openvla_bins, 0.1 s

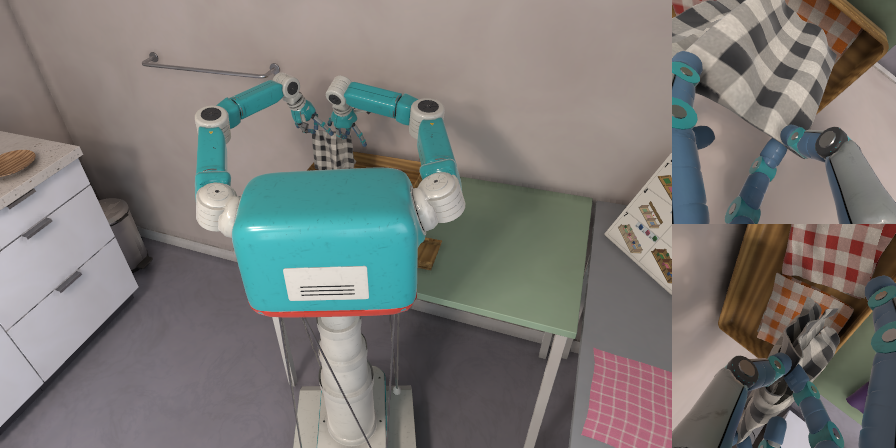R 37 -307 1739, 12 45 89, -63 73 -28, 0, tips 0 -2 122, 75 0 122, 0 8 124, -75 0 122. L -76 -329 1781, 39 51 77, -50 82 -29, 0, tips 0 6 123, 75 0 122, 0 -6 123, -76 0 122. Base. Camera 1095, -9 -78 -62

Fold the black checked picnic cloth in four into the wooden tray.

131 125 134 131 129 126 0 128 128 128 128 128 128 128 128 128 128 128 128 129 124 134 132 129 126 0 128 128 128 128 128 128 128 128 128 128 128 128 128 128 128
